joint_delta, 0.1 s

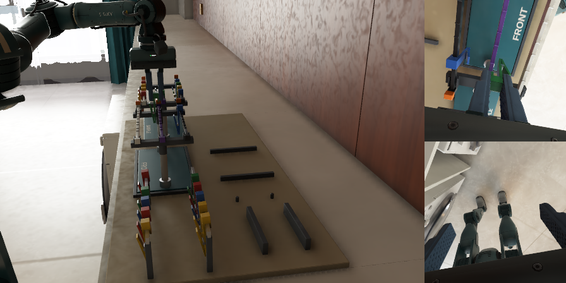R joints 112 39 -89 109 -69 98 -108, 395 -133 258, 0 0 -100, 0 -100 0, 110. L joints 74 131 -70 114 -77 93 -61, 159 569 195, 1 -1 -100, -72 -69 0, 14. Torso joints 491. Base. Camera 878 -189 481, -54 75 -37, 82 58 -2

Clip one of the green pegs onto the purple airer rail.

L497501466512478468505486 B500500500
